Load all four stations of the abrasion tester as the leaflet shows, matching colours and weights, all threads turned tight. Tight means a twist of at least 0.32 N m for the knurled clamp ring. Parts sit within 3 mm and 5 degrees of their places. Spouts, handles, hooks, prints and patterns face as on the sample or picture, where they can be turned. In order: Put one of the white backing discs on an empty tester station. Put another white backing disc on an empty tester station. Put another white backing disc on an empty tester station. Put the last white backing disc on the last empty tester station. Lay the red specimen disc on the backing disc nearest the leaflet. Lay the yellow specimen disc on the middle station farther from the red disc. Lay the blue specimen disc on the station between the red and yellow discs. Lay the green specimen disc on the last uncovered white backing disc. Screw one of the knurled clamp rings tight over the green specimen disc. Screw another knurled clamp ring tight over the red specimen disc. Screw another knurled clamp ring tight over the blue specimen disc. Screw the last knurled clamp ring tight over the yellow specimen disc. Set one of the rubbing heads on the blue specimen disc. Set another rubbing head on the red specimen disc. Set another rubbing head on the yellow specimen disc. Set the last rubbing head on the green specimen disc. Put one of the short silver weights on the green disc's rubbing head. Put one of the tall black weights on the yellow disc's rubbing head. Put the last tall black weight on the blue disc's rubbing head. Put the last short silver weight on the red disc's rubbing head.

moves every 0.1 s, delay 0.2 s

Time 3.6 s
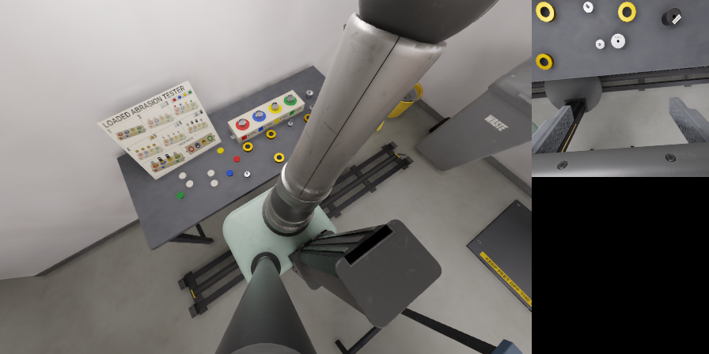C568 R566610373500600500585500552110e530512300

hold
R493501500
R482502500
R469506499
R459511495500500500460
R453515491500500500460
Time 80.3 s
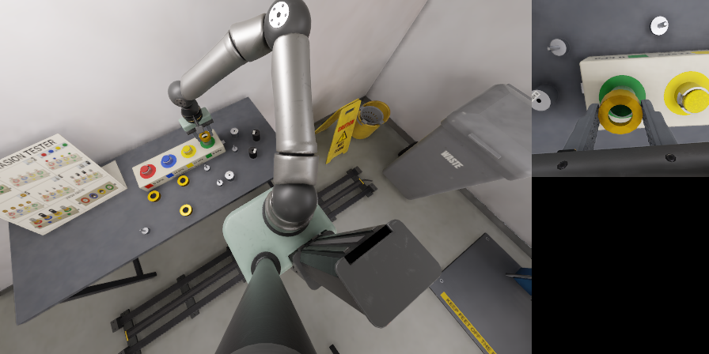C568 R432660365500600500417500444046e509555362

hold
hold
R499503500
R499507499500499501500
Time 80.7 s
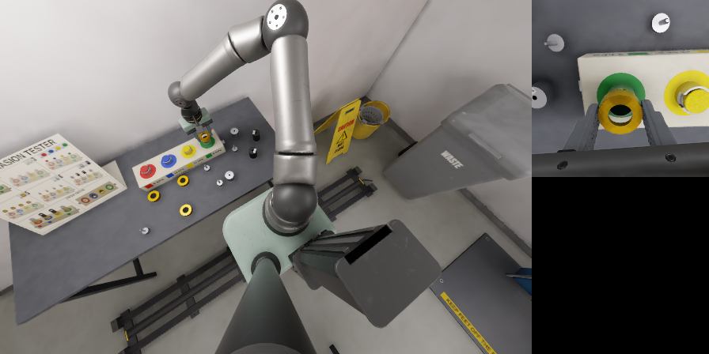C568 R432661365500600500417500444046e509556362

R499509499
R500508500500500500500
R500506500e499506503
R500504500
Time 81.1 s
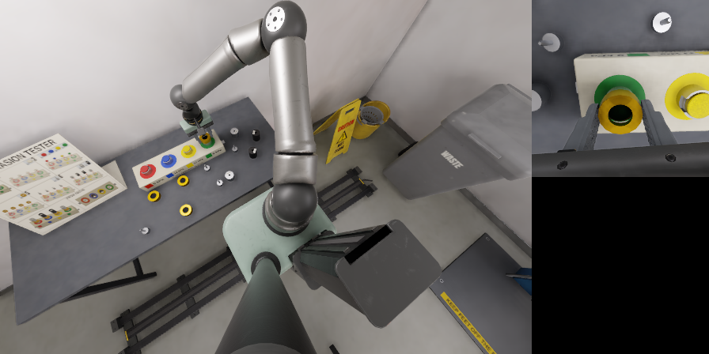C568 R431664365500600500418500443046e508557363

hold
R499504500
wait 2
R500504500500512500500
R499504500500526500500
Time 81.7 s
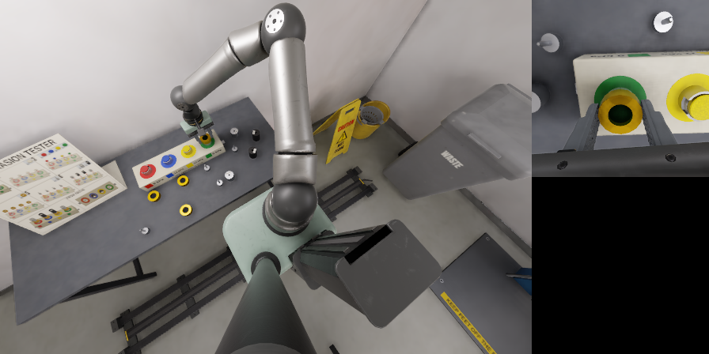C568 R431665365500600500418500443046e508558363

R499504500500539500500
R499504500500549500500e490489492
R499504500500553500500e489489492
R499504500500554500500e488488490
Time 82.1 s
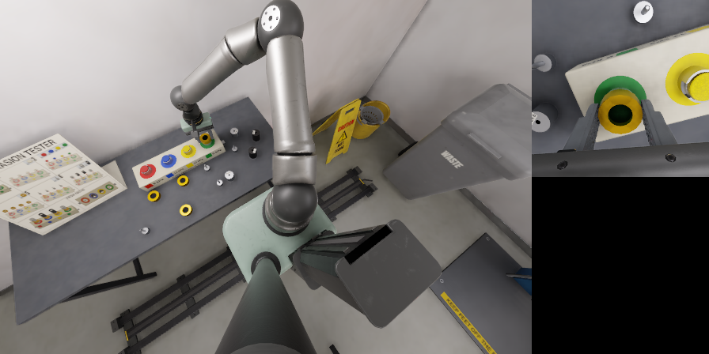C568 R431665365500600500403500476046e506555361

R499504500500554500500e487487489
R499504500500554500500e486487488
R499503500500554500500e485488487
R499503500500554500500
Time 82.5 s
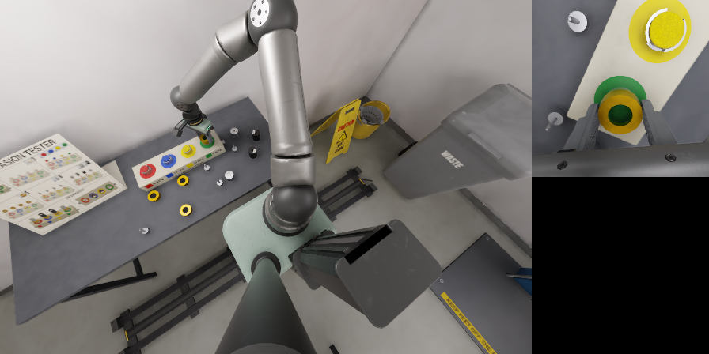C568 R431665365500600500421500562046e499548355

R499503500500554500500
R499503500500554500500
R500503500500554500500
R500503500500554500500e485492488
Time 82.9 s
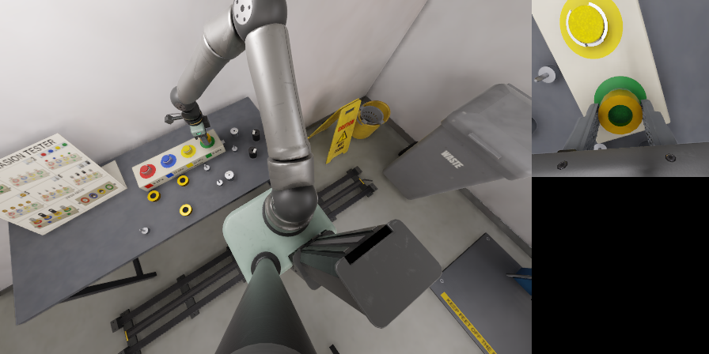C568 R431665365500600500491500600046e493542349

R500503500500554500500
R500503500500553500500
R500503500500554500500
R499503499500554500500
